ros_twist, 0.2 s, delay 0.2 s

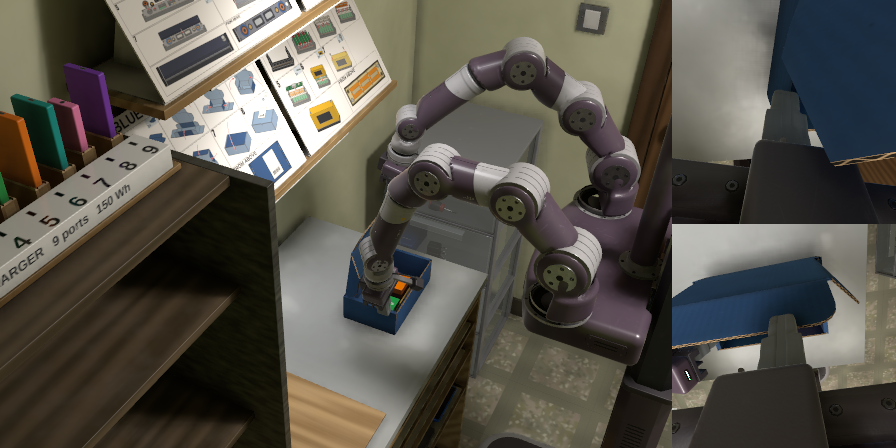R 521 -42 274, 19 0 -98, 2 -100 0, 0. L 450 126 81, 1 -27 -96, 1 -96 27, 0. Base. Camera -89 1360 1347, 38 -70 -60, -88 -47 -1

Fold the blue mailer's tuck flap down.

right_twist: {linear: {x: -0.029, y: -0.003, z: -0.138}, angular: {x: 0.00, y: 0.00, z: 0.00}}
right_gripper: {position: 0.000}
left_twist: {linear: {x: 0.002, y: 0.000, z: -0.001}, angular: {x: 0.00, y: 0.00, z: 0.00}}
left_gripper: {position: 0.000}
cmd_vel: {linear: {x: 0.000, y: 0.000}, angular: {z: 0.00}}
